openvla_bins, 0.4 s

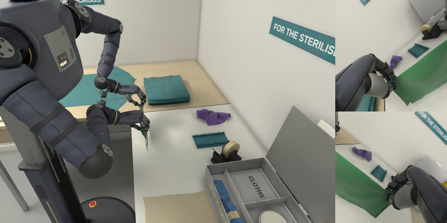R -106 73 983, 44 66 61, 85 -53 -4, 0, tips 16 39 124, 21 53 126, 4 52 125, -13 47 122, -27 50 110. L -139 -36 1147, 47 73 50, -88 40 24, 1, tips 15 -41 122, 21 -56 124, 4 -57 124, -13 -53 122, -28 -55 109. Base. Camera 1611, -1 -83 -56

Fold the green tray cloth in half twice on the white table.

115 139 119 120 113 150 0 128 128 128 128 128 128 128 128 128 128 128 128 128 128 128 115 139 119 127 112 152 0 128 128 128 128 128 128 128 128 128 128 128 128 128 128 128 128 128 128
